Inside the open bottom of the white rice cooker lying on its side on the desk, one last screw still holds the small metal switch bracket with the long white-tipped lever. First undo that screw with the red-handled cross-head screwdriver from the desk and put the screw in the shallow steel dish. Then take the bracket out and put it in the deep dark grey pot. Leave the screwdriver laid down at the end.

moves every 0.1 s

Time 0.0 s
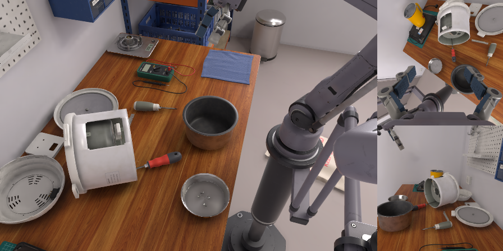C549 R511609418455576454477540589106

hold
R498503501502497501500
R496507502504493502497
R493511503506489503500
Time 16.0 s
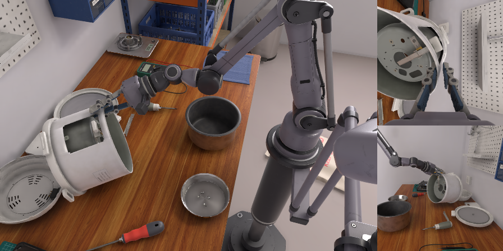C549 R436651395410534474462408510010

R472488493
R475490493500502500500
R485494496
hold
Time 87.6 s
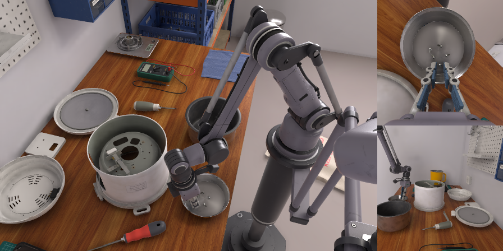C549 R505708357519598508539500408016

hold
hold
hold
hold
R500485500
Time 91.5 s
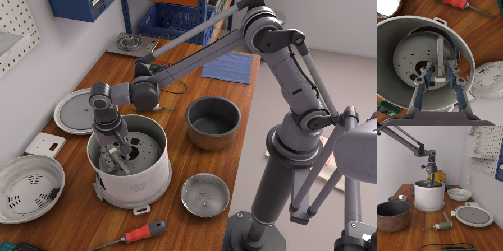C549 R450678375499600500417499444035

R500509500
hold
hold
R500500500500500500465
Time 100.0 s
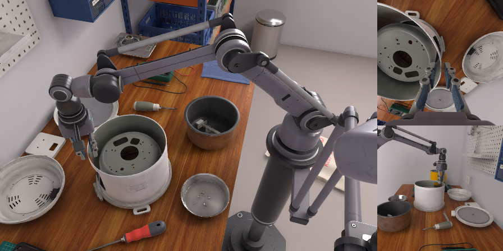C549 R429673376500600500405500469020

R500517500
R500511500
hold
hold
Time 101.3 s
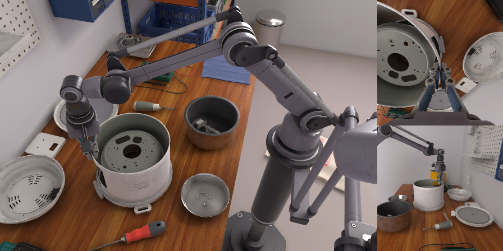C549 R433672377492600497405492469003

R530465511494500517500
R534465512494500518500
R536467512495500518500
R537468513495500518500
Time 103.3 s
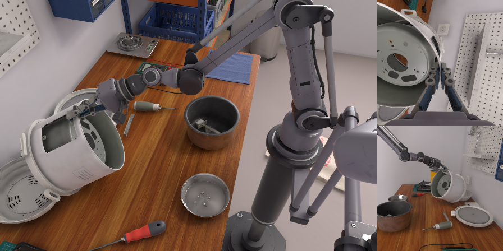C549 R426648388410536478465407491003

hold
R501499500500500501500
hold
hold
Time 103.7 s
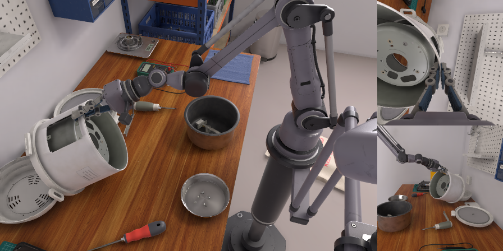C549 R427648388409535478466406492003

hold
R500499500500500502510
R500499500500500502508
hold
hold
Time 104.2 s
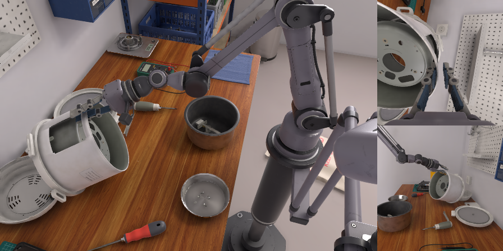C549 R427648388409534478467406492014

R504502501
R512506502
R519508504500500500503
R521508505
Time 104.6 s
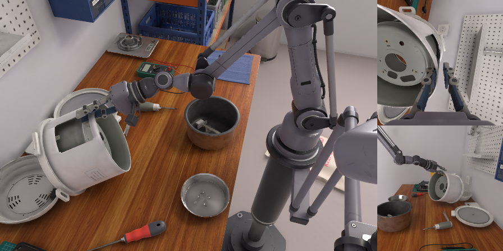C549 R432650389409534478467406492018

R520508505
R521508505
R519508505500500499503
R517508504
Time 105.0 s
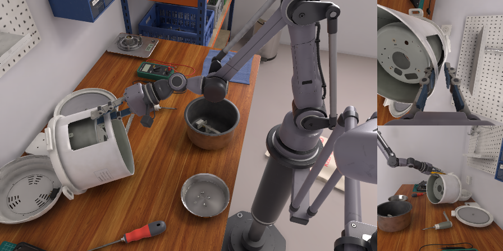C549 R441653391409534478467406492021

R514508504
R514509504
R513509503499500500505
R513509503
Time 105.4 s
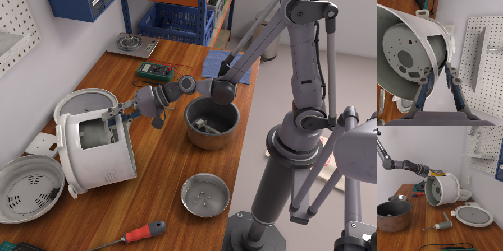C549 R447657393409534477467406492026

R513509504
R513509504
R510507502501500500506
R505503501
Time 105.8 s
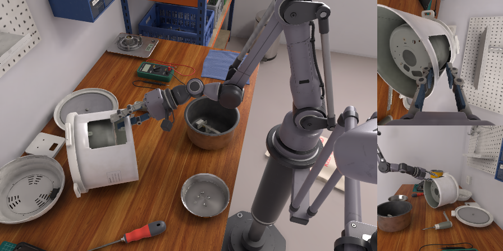C549 R452661394409533477467406492032

R501501500500500499500
R500500500
hold
hold
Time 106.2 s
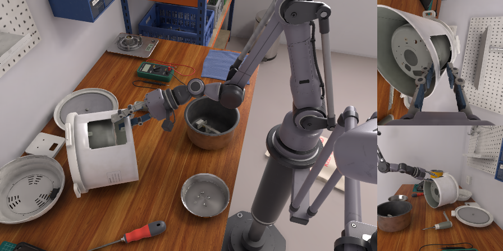C549 R452661394409534477467406492032

hold
R510496503
R521491506500500500507
R529486507500500499500
R530482507501500497513
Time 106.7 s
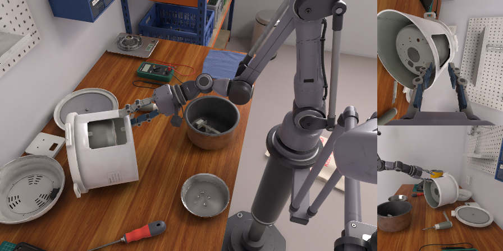C549 R460658396409535477466406492039

R526478506502500494500
R521476506502500492500
R519474505502500491512
R520471505502500491500
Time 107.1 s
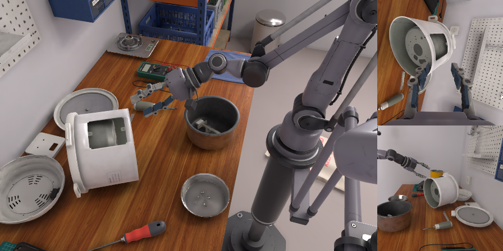C549 R470648399414546478455411489061

R522469505503500490509
R521471505503500490500
R518475505502500492500
R511483503501500495500
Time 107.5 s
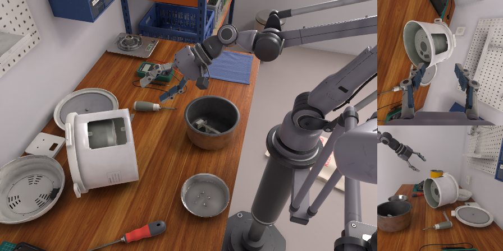C549 R479636401422559480443419486070

R504493501
hold
hold
hold
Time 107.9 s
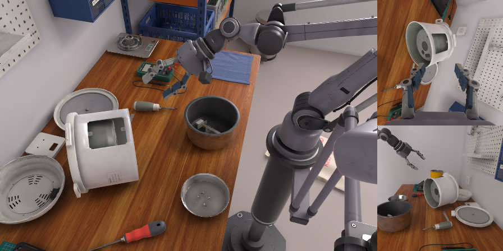C549 R480634401423560481442420486070

hold
hold
hold
hold
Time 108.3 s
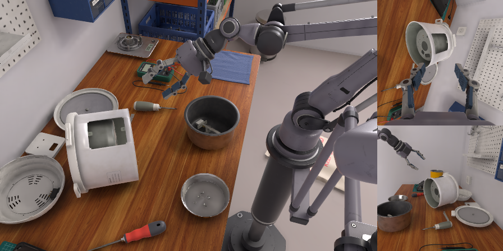C549 R480634401422560481442420486070

hold
hold
hold
hold
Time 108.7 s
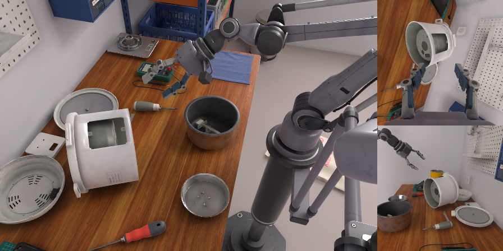C549 R480634401422560481442420486070

done
